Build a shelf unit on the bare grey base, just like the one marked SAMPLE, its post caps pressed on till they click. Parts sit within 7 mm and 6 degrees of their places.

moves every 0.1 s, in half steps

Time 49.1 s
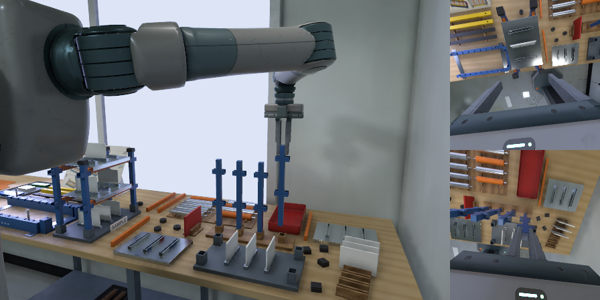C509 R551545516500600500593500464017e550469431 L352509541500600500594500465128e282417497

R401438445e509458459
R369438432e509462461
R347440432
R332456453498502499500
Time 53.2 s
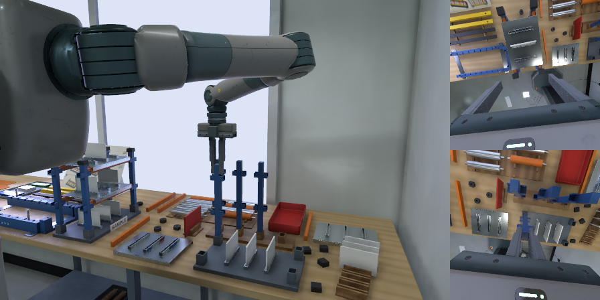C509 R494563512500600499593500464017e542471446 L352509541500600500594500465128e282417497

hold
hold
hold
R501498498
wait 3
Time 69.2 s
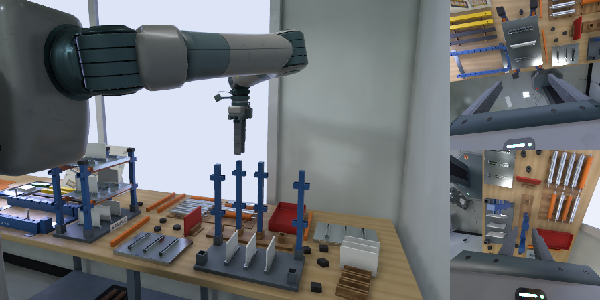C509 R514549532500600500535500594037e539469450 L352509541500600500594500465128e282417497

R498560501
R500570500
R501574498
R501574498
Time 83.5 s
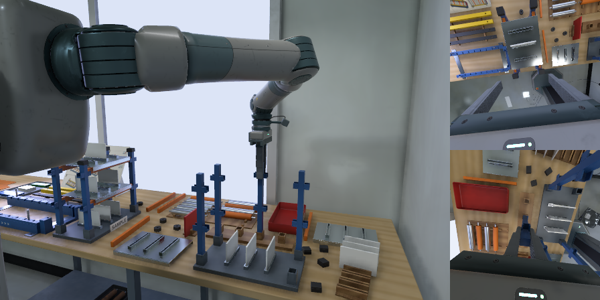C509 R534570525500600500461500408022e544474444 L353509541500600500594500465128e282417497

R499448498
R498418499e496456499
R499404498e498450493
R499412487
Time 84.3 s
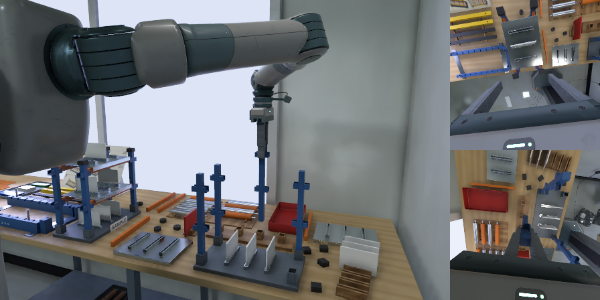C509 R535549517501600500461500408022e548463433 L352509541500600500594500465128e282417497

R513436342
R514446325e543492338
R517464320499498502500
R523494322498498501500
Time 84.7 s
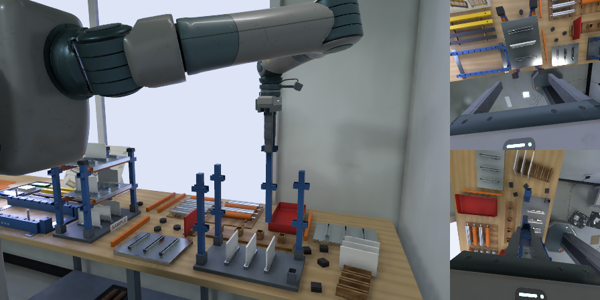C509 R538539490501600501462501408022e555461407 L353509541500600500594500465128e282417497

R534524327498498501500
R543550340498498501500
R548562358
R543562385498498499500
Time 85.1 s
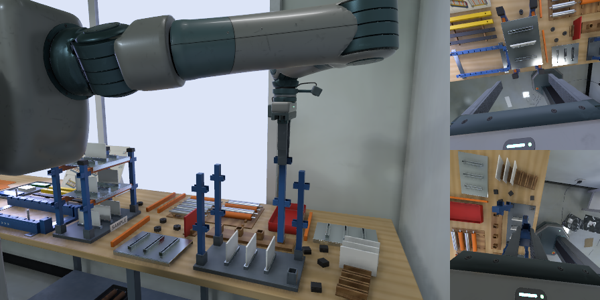C509 R543544466500600501463501407022e558472379 L353509541500600500594500465128e283417498

R532556416
R518550449
R507544475
R501530490
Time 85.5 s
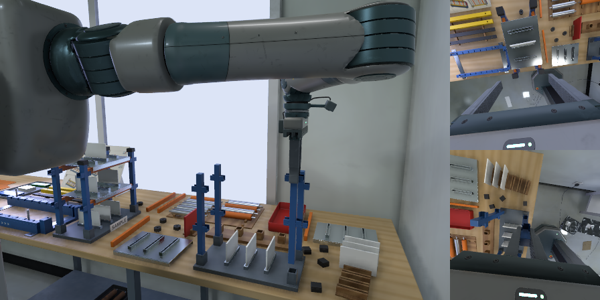C509 R549555453500600500464500407022e556478369 L353509541500600500594500465128e283417498

hold
hold
hold
hold
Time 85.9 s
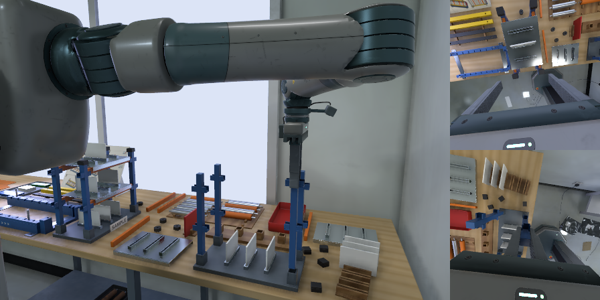C509 R549557453501600500464500407022e556478368 L353509541500600500594500465128e283417498

R499498498
R498504499
R500508500
R499510498
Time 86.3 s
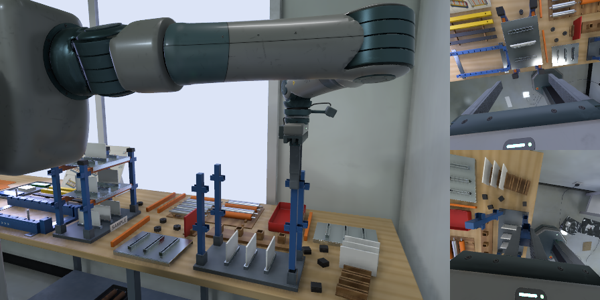C509 R549558452500600500464500407022e556478369 L353509541500600500594500465128e283417498

R499510498
R499510498
R498510499
R498508499
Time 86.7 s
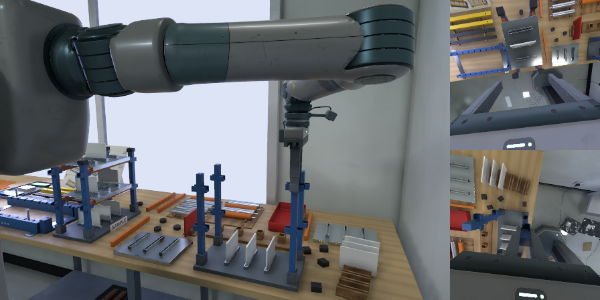C509 R549560452501600500464500407022e556478369 L353509541500600500594500465128e283417498

R499510498
R499510498
R499510498
R499510498499498502500
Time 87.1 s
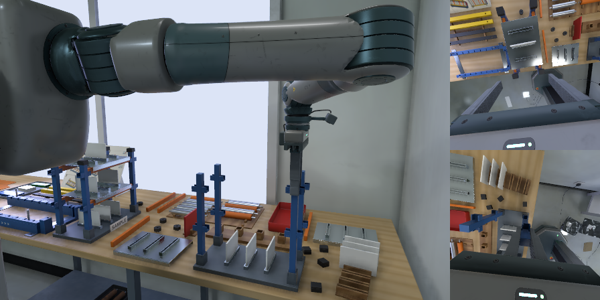C509 R549563452500600500464500407022e556479369 L353509541500600500594500465128e283417498

R499510498
R499510498
R497510497
R496510499
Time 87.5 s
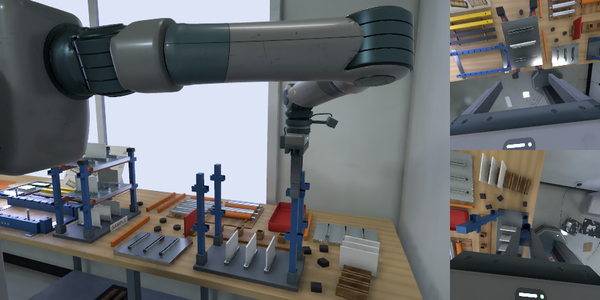C509 R550565452500600500464500407022e556479369 L353509541500600500594500465128e283417498

R496510499
R496510499
R497510497
R497510497
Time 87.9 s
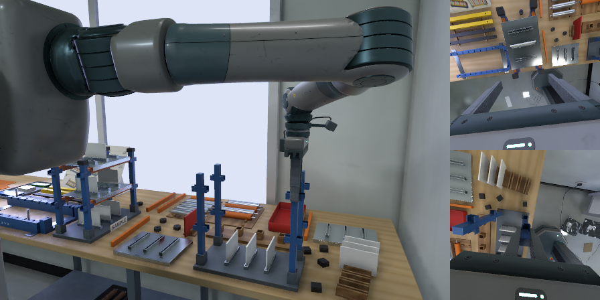C509 R549567453500600500464500407022e557479370 L353509541500600500594500465128e283417498

R497510497
R497510497
R496508499
hold
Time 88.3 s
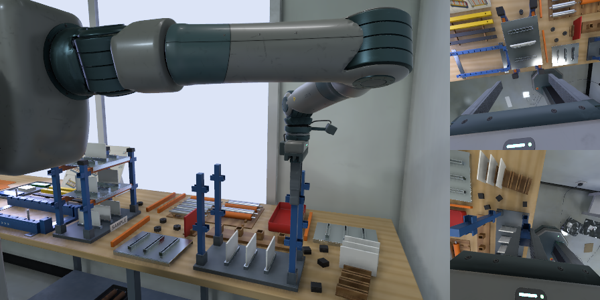C509 R549569452500600500464500407022e557479370 L353509541500600500594500465128e283417498

hold
R499502498
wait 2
R499498498
hold
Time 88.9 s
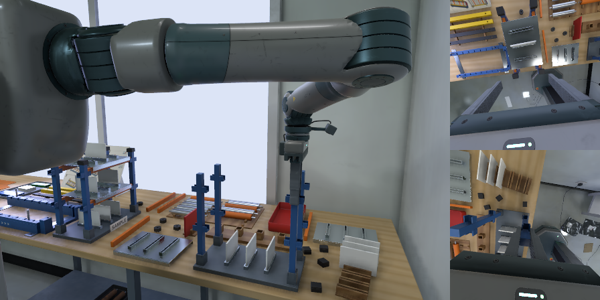C509 R549569453500600500464500407022e557479371 L353509541500600500594500465128e283417498

hold
hold
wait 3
R498496499
hold
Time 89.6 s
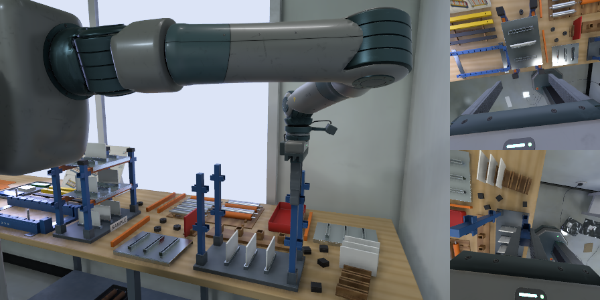C509 R550569453500600500464500407022e557479370 L353509541500600500594500465128e283417498

hold
hold
hold
hold
R497498497500500500515
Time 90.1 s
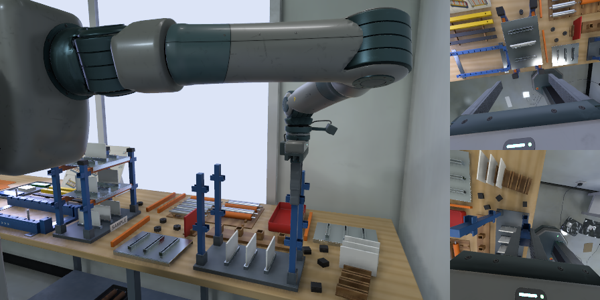C509 R550569453500600500464500407022e557479371 L353509541500600500594500465128e283417498

hold
hold
hold
R499488498
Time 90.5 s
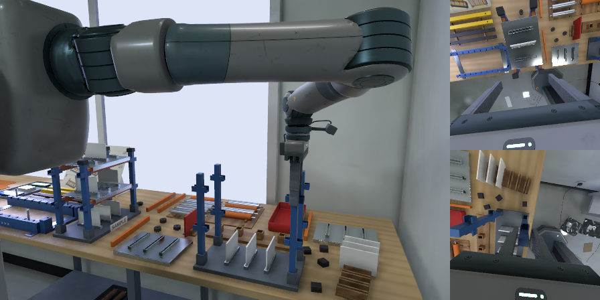C509 R549569453500600500464500407037e557479371 L353509541500600500594500465128e283417498

R499464498
R497436497
R496410499
R493402502500498500500
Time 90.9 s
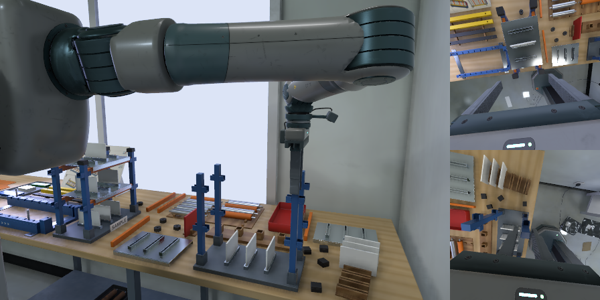C509 R549559452500600500464500407037e556479369 L353509541500600500594500465128e283417498

R486410506500492500500
R467420522498476499500
R436426544498452499500
R406428569496430499491e510446605
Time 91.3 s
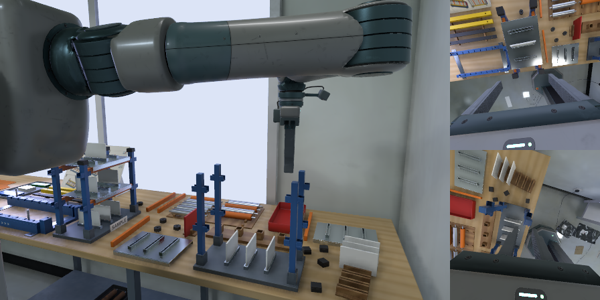C509 R543546457500600500480500402037e557476372 L353509541500600500594500465128e283417498

R384434588494412500500e507432637
R375444598494400500500e498428655
R374458602494394500500e487432665
R377472598494394498500
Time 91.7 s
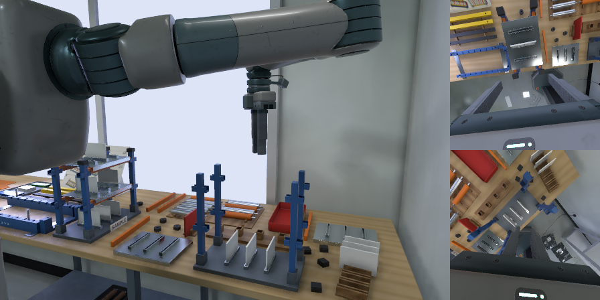C509 R524537474502600496536496407028e557465395 L353509541500600500594500465128e283417498

R382484596496394499500
R386498595497394497500
R393510593497392497500
R397518594499392498500e447486643
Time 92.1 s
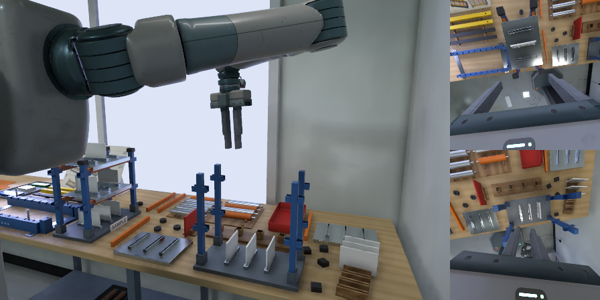C509 R505537490507600495583492445028e551459421 L352509541500600500594500465128e283417498

R400526590499392496500
R402532589499392496500
R403538585501392496500
R406542584501394496500e438520609
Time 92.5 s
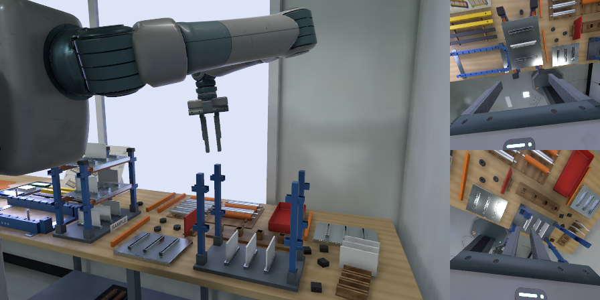C509 R489543505511599500599489503028e542459443 L352509541500600500594500465128e283417497

R407548580503394497500e436522601
R408552578504392495500
R408556576505392495500
R409560574505392495500
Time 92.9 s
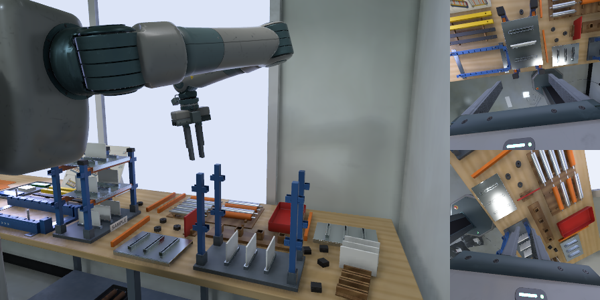C509 R474551518511599508579486559028e532462459 L352509541500600500594500465128e282417497

R407564572507392498500
R404568569507392498500e440546566
R403572564507392498500
R400576559507392498500
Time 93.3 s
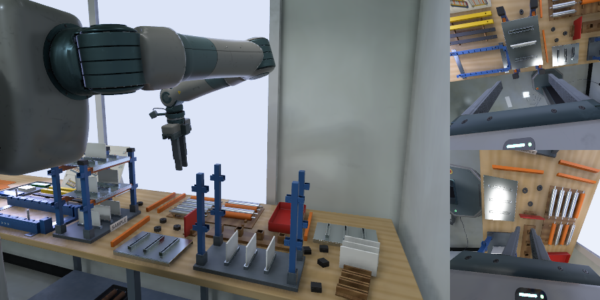C509 R458563530506599516530483594028e522470470 L352509541500600500594500465128e282417497

R398580554508392500500
R395586547508392502500
R395594541508392502500e438570545
R391600534507392504500
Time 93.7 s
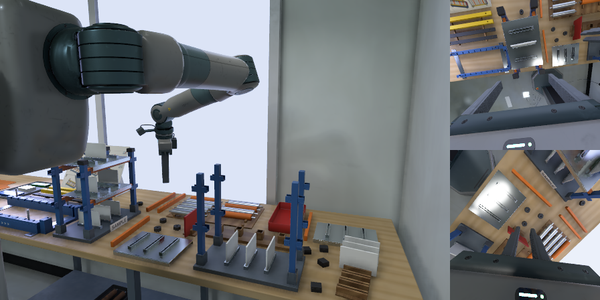C509 R441578538494598519470480593028e512480479 L352509541500600500594500465128e282417497

R387608526507392504500
R383614519507394506500
R378622512507396506500
R384624505507402506500
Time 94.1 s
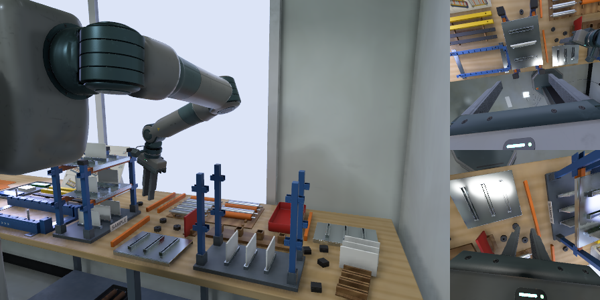C509 R421597542481597514423477559028e498495485 L352509541500600500594500465128e282417497

R397618498505414505500
R420602496503434503500
R447580496503460503500
R472556496503480503500
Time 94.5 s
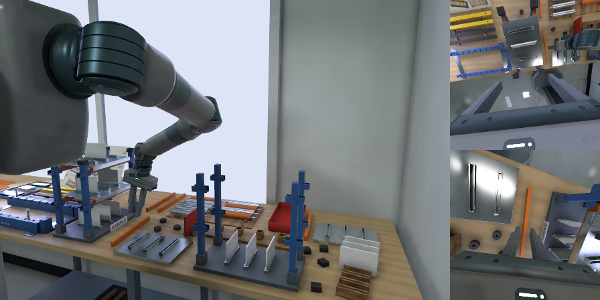C509 R409612542476597507408475530028e484510488 L352509541500600500594500465128e283417497

R488530497502492501500
hold
hold
hold
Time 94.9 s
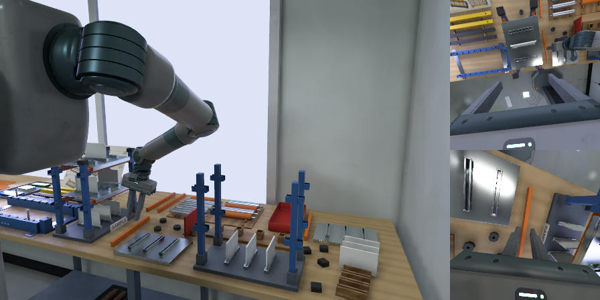C509 R407616542475597507407474526028e482513488 L352509541500600500594500465128e283417497

hold
hold
hold
R505498497
hold
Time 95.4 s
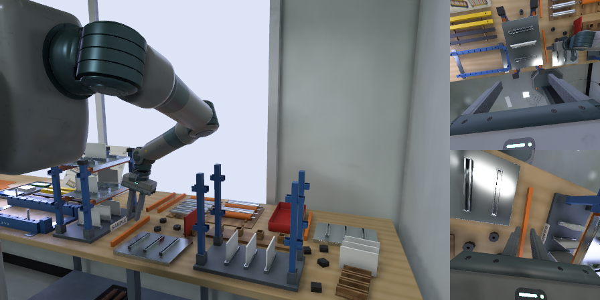C509 R407616542475597507407474526028e482513488 L352509541500600500594500465128e283417497

hold
hold
R496516499
R492536500
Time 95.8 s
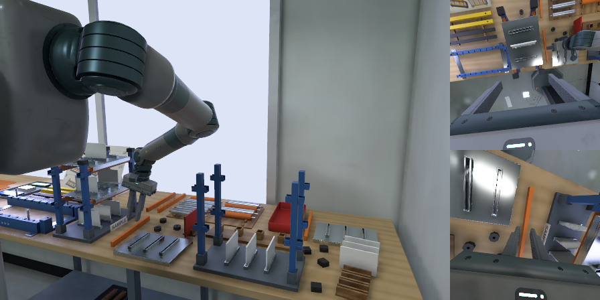C509 R407618542475597507407474526028e482513487 L352509541500600500594500465128e283417498

R485554500
R485562502
R485558502
R487548503
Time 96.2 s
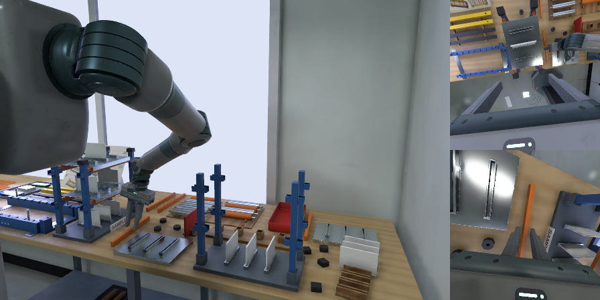C509 R405628543475597507407474527028e476520486 L352509541500600500594500465128e283417497

R492530500
hold
hold
R502498499502500501472
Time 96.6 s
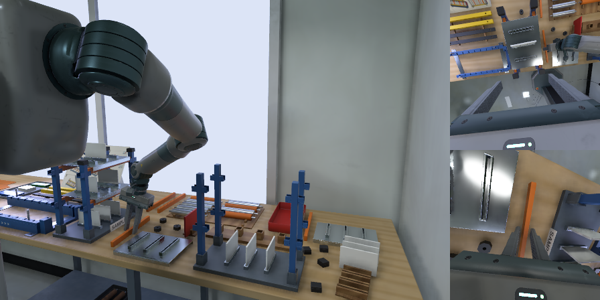C509 R404631543475597507407474526027e473523486 L352509541500600500594500465128e283417498

hold
hold
R501500498
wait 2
R501470498
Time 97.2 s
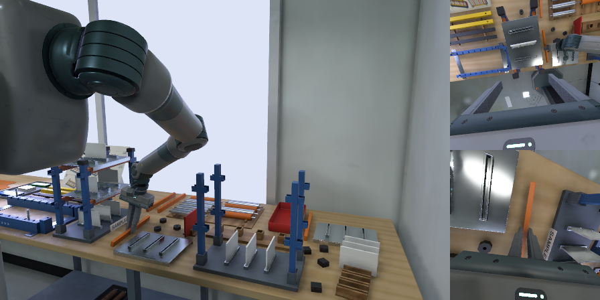C509 R404631543475597507407474526012e473523486 L352509541500600500594500465128e283417498

R501438496
R503392497500504500500e536424520
R504360495498508499500e544404521
R506332493498524499500e548380522
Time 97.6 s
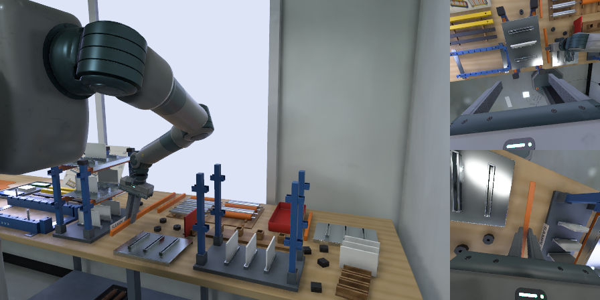C509 R404617543475597508408474528012e479513488 L352509541500600500594500465128e283417498

R511316491498544499500
R516310488497566497500
R521312483497584497500
R527318478495596496500
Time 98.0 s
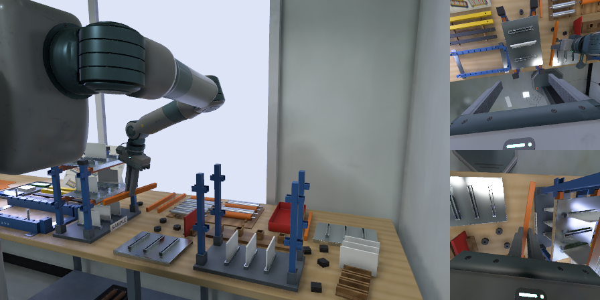C509 R405591542479597513417475551012e487491491 L352509541500600500594500465128e283417498

R533324470495602496500
R542336460495606496500e522374488
R553348452494608498500e519380483
R564368441494610498500e528392475
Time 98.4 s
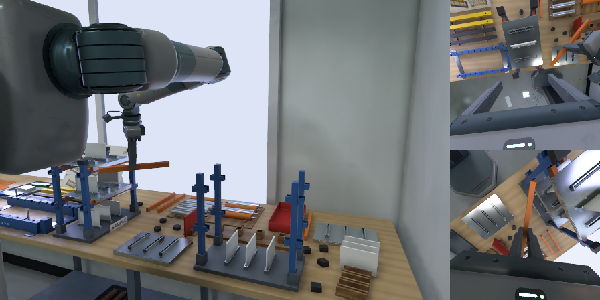C509 R412560537492598520465478591012e492469489 L352509541500600500594500465128e283417498

R576388430492610500500e534404468
R589416419492610500500e548424462
R600440412492610500500
R607464407494610500500
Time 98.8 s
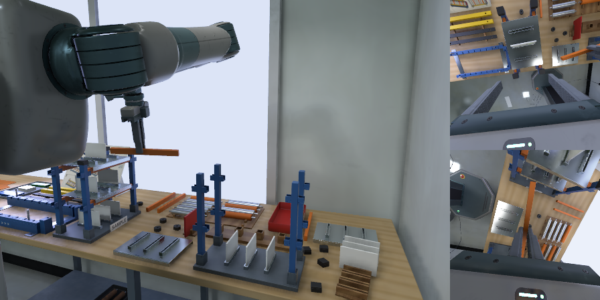C509 R423546527502598518517482597012e499455483 L352509541500600500594500465128e283417498

R609482408493610502500
R612492411493610502500
R614496413493610504500e581488440
R614490420495610505500e582484431
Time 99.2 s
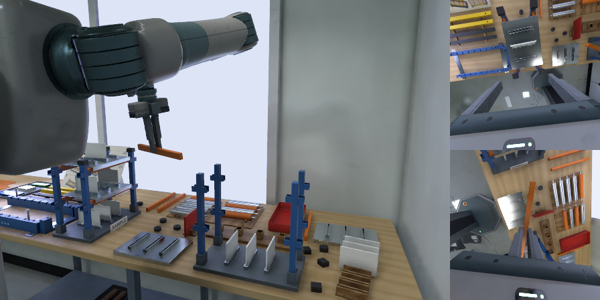C509 R443543511510599510576486563012e512452474 L352509541500600500594500465128e283417498

R616480429496608505500e587482420
R615470437496608505500e587482412
R617460446496608505500
R617454454499608504500
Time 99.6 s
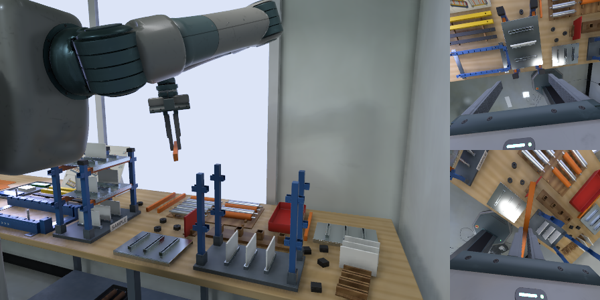C509 R462539501510599501599490507012e526448459 L352509541500600500594500465128e282417497

R619450461501608504500
R624456466501608504500
R627464471501608504500e568496390
R630488474503608505500e560508396
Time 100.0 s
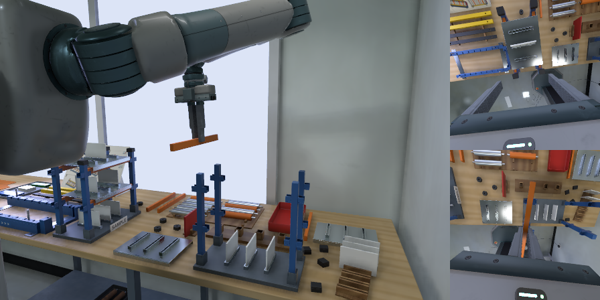C509 R482532495506600496585493448012e539447441 L352509541500600500594500465128e282417497

R631514478503608503500
R622552478503608503500
R614586480504608501500
R601620481504606499500
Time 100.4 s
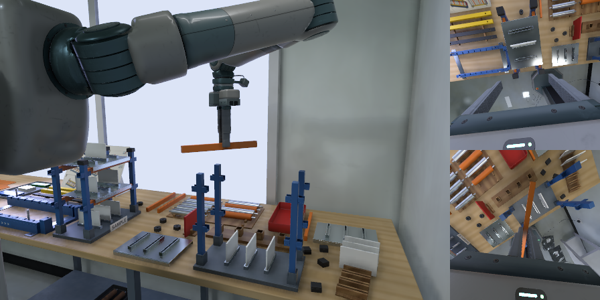C509 R503538492501600496539496408012e549453425 L352509541500600500594500465128e282417498

R593642480506606500500e531574455
R583658480506602500500e527578464
R576666480507594498500e518578480
R566664481505568497500e513582491
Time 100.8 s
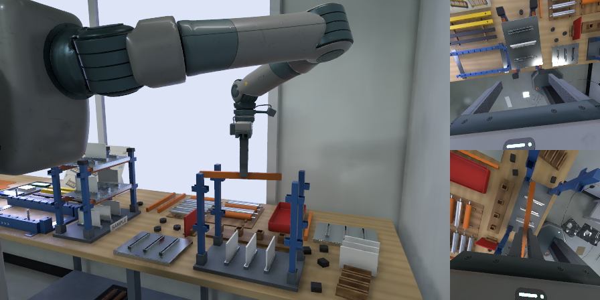C509 R517563489499600499481498402012e553465419 L353509541500600500594500465128e282417498

R557656483502540499500e509592496
R545632488e507584498
R533604493e502566507
R523570506e495542519
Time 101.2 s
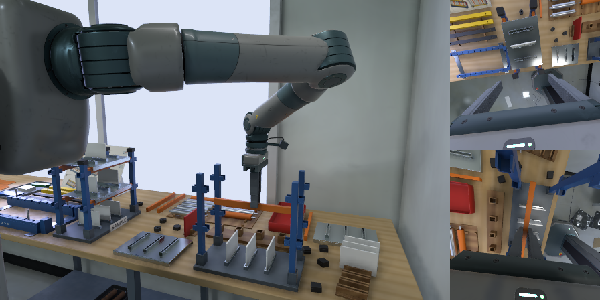C509 R525584487499600499464499407012e555479418 L353509541500600500594500465128e282417498

R517544519e492522529
R509522521e492510527
Re495506519
R500500506
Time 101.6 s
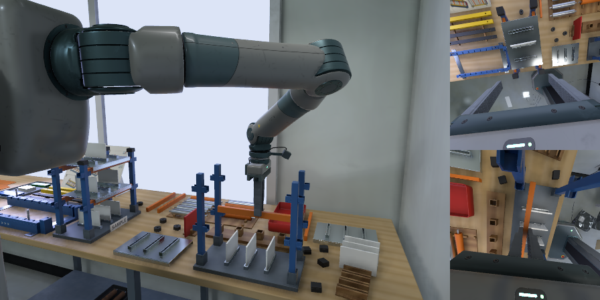C509 R528593490499600499464499407012e554481421 L352509541500600500594500465128e282417497

hold
hold
R499498498
hold
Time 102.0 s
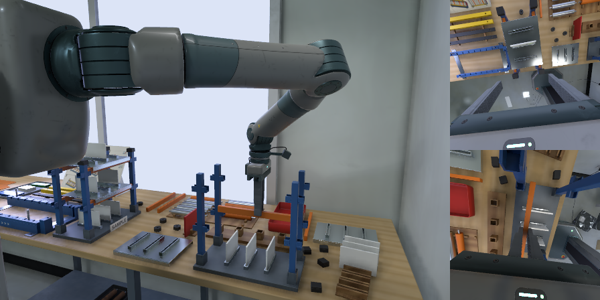C509 R528592490499600500464500407012e554481421 L353509541500600500594500465128e282418497

hold
R496498499
hold
R496498499
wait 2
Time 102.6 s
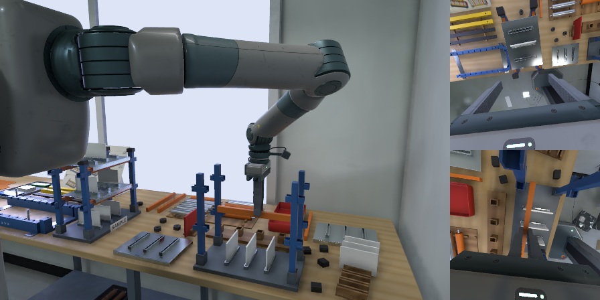C509 R528593490499600500464500407012e554482422 L352509541500600500594500465128e282418497

R498498499
R499498504
R502498509501500498500
R503498511
R503496511
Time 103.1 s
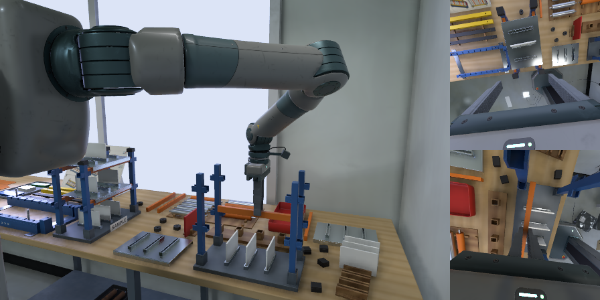C509 R528593492500600500464500407012e553482423 L352509541500600500594500465128e282418497

R503496511
R503496511
R505498512
R505498512
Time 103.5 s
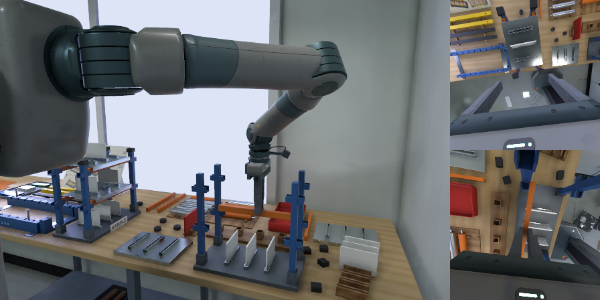C509 R529593494500600500464500407012e553482424 L352509541500600500594500465128e282418497

R506498510
R504496509
R504496509
R502498509
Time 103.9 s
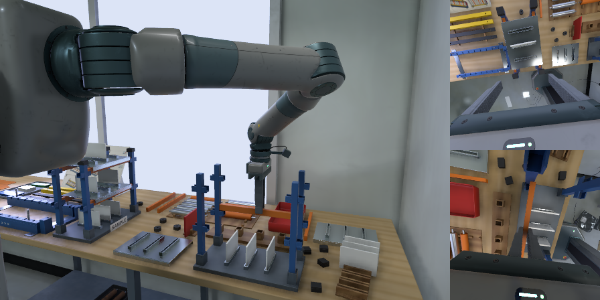C509 R530593496500600500464500407012e552482426 L352509541500600500594500465128e282418497

R502504509
R500508506
R501510502
R500510500
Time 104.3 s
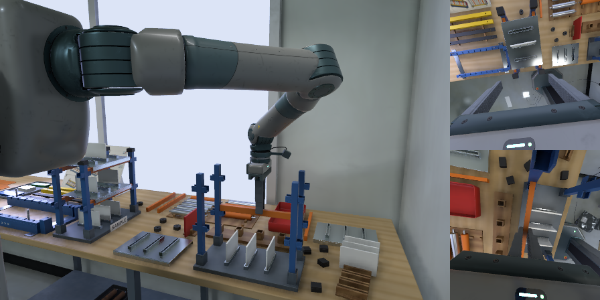C509 R530594497500600500464500407012e552483427 L352509541500600500594500465128e282418497

R501510498
R499512498
R499512498
R499512498
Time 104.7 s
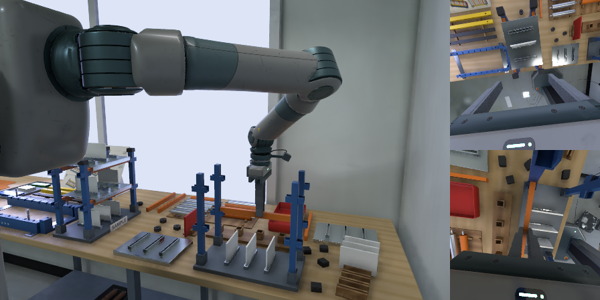C509 R531596497500600500464500407012e552484428 L352509541500600500594500465128e282418497

R499510498
R499508498
hold
R499504498
